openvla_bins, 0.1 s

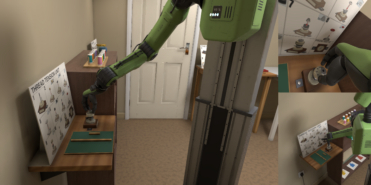R -244 85 1005, -7 93 36, -78 -27 56, 29, tips 15 25 125, 24 69 126, 6 68 125, -10 40 66. Base. Camera 516, 4 -94 -34

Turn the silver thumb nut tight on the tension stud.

128 128 128 130 105 120 77 128 128 128 128 128 128 128 128 128 128 128 128 128 128 128
